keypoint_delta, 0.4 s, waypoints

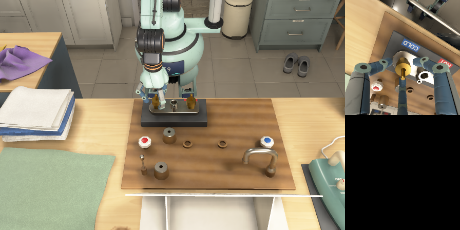R -79 787 814, 0 100 1, 100 0 -7, 52, tips 0 -34 147, 29 17 146, -29 17 147. Base. Camera 1738, -2 73 68, 100 3 0

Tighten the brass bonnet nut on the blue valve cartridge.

R500500500518501442483499558t500500500i500500500m499501500
